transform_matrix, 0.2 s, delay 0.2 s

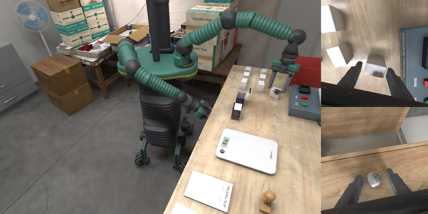R 349 447 57, 5 86 -50, -100 6 0, 58. L 253 720 230, 11 -8 -99, 55 83 0, 58. Base. Camera 1227 389 852, -74 -25 -62, -24 97 -9
right matrix: -0.034 -0.998 0.049 0.349 -0.501 0.060 0.863 0.447 -0.865 0.004 -0.502 0.057; gripper: 0.058
left matrix: -0.826 0.553 0.113 0.253 0.547 0.833 -0.081 0.720 -0.139 -0.005 -0.990 0.230; gripper: 0.058
base: 0.000 0.000 0.000

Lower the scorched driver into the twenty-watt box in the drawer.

right matrix: -0.033 -0.998 0.049 0.349 -0.496 0.059 0.867 0.447 -0.868 0.004 -0.497 0.057; gripper: 0.017
left matrix: -0.826 0.553 0.112 0.252 0.547 0.833 -0.079 0.720 -0.137 -0.004 -0.991 0.231; gripper: 0.016
